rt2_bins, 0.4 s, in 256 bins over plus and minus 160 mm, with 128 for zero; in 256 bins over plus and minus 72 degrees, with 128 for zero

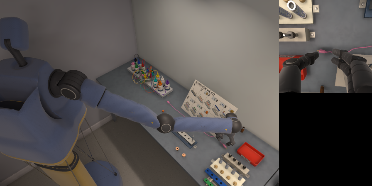R 288 -1142 69, -2 -3 -100, 69 73 -4, 40, tips 0 -32 176, 15 30 178, -15 30 178. Base. Camera -585 -845 1402, 67 24 -70, 23 -97 -10

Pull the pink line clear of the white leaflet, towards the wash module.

0 134 131 123 127 129 127 188 128 128 128 128 128 128 128 128 128 128 128 128
